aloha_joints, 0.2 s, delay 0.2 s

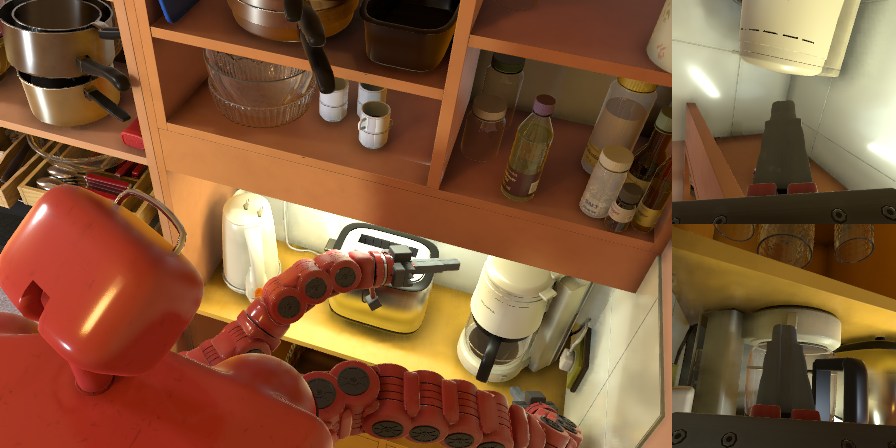R joints 28 30 28 -7 54 -25 -116, 534 -623 58, 77 14 -62, -18 98 0, 0. L joints -19 19 -19 16 14 -17 -13, 610 -435 349, 39 -91 -16, 86 42 -29, 0. Torso joints 742. Camera -273 -311 1305, 70 9 -71, 16 -99 4
[-0.336, 0.340, -0.324, 0.273, 0.248, -0.295, -0.228, 0.00, 0.491, 0.518, 0.491, -0.126, 0.951, -0.440, -2.033, 0.00, 0.742]

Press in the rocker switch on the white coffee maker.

[-0.673, 0.467, -0.156, 0.098, -0.002, -0.126, -0.015, 0.00, 0.487, 0.520, 0.494, -0.127, 0.945, -0.440, -2.035, 0.00, 0.741]
